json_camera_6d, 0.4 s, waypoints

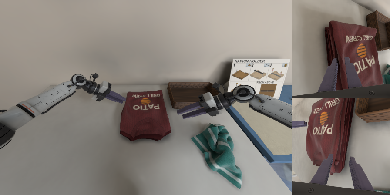R 197 91 533, -70 40 59, 70 52 48, 44. L -157 17 640, 67 36 65, 72 -52 -46, 20. Base. Head 0 42. Camera 1333, 0 -74 -67
{"right": {"position": [0.197, 0.091, 0.533], "rotation": [0.118, -0.751, 0.650, 0.705, 0.524, 0.478], "gripper": 0.044}, "left": {"position": [-0.157, 0.017, 0.640], "rotation": [-0.165, -0.777, 0.607, 0.721, -0.515, -0.463], "gripper": 0.020}, "base": [0.000, 0.000, 0.000], "head": [0.001, 0.734]}

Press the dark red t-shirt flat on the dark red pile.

{"right": {"position": [0.197, 0.091, 0.533], "rotation": [0.118, -0.751, 0.650, 0.705, 0.524, 0.478], "gripper": 0.044}, "left": {"position": [-0.179, 0.035, 0.588], "rotation": [-0.136, -0.775, 0.618, 0.763, -0.479, -0.434], "gripper": 0.023}, "base": [0.000, 0.000, 0.000], "head": [0.001, 0.734]}
